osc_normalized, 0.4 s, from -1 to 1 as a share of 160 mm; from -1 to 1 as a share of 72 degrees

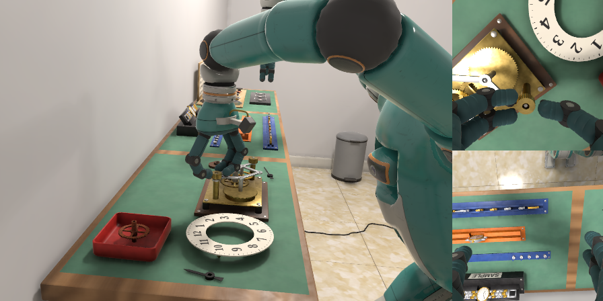R 416 -338 213, 0 0 -100, 0 100 0, 126, tips 0 -75 146, 12 74 147, -12 74 147. L 509 152 70, 0 -1 -100, 68 74 0, 20, tips 0 19 129, 12 -18 130, -12 -18 130. Base. Camera 445 903 355, 6 -95 -30, -100 -8 5

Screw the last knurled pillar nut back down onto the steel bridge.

[0.000, 0.000, 0.000, 0.000, 0.000, 0.000, -1.00, 0.000, 0.000, 0.000, 0.000, 0.000, 0.000, 0.000, 0.000, 0.000, -0.006, 0.000, 0.000, 0.003, -0.001, 0.672, 0.68, 0.000, 0.000, 0.000, 0.000, 0.000, 0.000, 0.000, 0.000, 0.000, 0.000, 0.000, 0.000]
